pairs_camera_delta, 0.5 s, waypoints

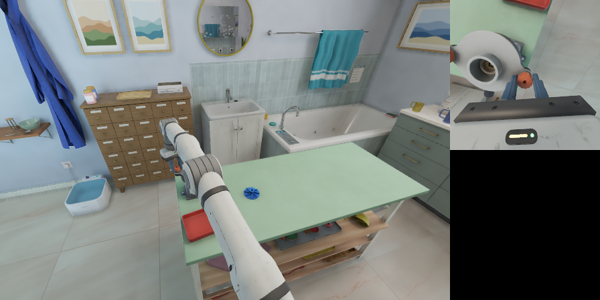R -237 88 946, 1 84 55, -76 36 -54, 30. Camera 1598, 0 -83 -55

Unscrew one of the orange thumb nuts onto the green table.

position x=+0 y=+0 z=+0 rotation rx=+0.0 ry=-10.2 rz=-6.2 grip=-30
